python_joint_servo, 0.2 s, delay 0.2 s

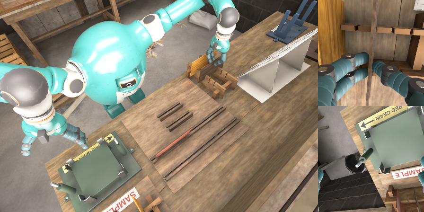R joints 34 138 12 103 -51 108 143, 349 -399 288, -11 -25 -96, 46 84 -28, 126, tips 0 -75 146, 12 74 147, -12 74 147. L joints 119 99 -77 118 -68 99 39, 405 336 137, -8 4 -100, 99 -13 -8, 4, tips 0 10 145, 12 -10 147, -12 -11 147. Torso joints 390. Base. Camera 714 -305 742, -44 36 -82, 71 70 -7
right.servo_j([0.591, 2.408, 0.207, 1.798, -0.891, 1.877, 2.503])
right.gripper.move(0.126)
right.move_thumb(0.000, -0.075, 0.146)
right.move_index(0.012, 0.074, 0.147)
right.move_middle(-0.012, 0.074, 0.147)
left.servo_j([2.081, 1.726, -1.344, 2.052, -1.192, 1.723, 0.683])
left.gripper.move(0.004)
left.move_thumb(0.000, 0.010, 0.145)
left.move_index(0.012, -0.010, 0.147)
left.move_middle(-0.012, -0.011, 0.147)
torso.move(0.390)
base.move(0.000, 0.000, 0.000)

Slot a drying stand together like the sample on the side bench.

right.servo_j([0.586, 2.407, 0.207, 1.801, -0.892, 1.873, 2.504])
left.servo_j([2.147, 1.701, -1.335, 2.010, -1.151, 1.790, 0.695])
left.gripper.move(0.029)
left.move_thumb(0.000, 0.023, 0.145)
left.move_index(0.012, -0.024, 0.146)
left.move_middle(-0.012, -0.023, 0.147)
torso.move(0.392)
